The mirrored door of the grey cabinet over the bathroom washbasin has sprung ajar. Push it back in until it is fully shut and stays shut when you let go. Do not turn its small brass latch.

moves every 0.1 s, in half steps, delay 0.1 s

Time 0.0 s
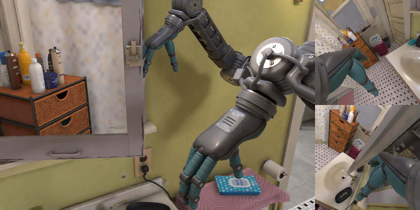C521 R501555464500600500412500453096t515488623i521606624m504606625r487607622e575568514 L522574352500600500588500547096t515512623i521394624m504394625r487393622e592538286

hold
R510502497502502498500
R523508490505502493500
R540516476513506489500
R554526459521510484500
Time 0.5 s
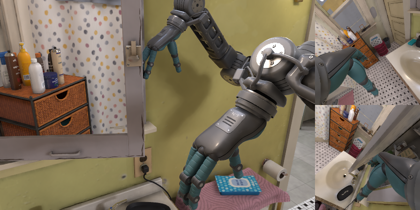C521 R506557462504600504411505455096t515488623i521606624m504606625r487607622e575568514 L522574352500600500588500547096t515512623i521394624m504394625r487393622e592538286

R555534439525514484500
R545540422525516488500
R526548411526516494500
R506552407524516502500
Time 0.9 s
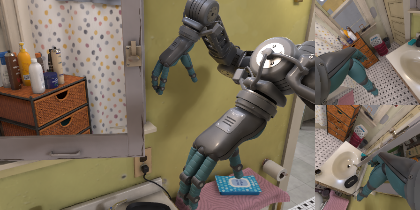C521 R516565448514597521408520467096t515488623i521606624m504606625r487607622e569558514 L522574352500600500588500547096t515512623i521394624m504394625r487393622e592538286

R486556411523518510500
R470560416522518516500
R461566427518516522500
R454568440516514527500
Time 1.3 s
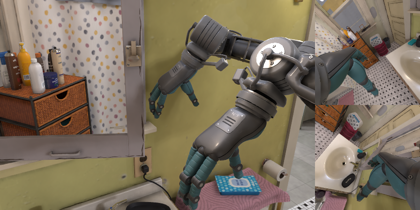C521 R510578431508593536403515482096t515488623i521606624m504606625r487607622e554538506 L522574352500600500588500547096t515512623i521394624m504394625r487393622e592538286

R452568456515514531500
R453566468513512531500e444448433
R456564482511510531500e454448436
R461558491509508529500e462454439
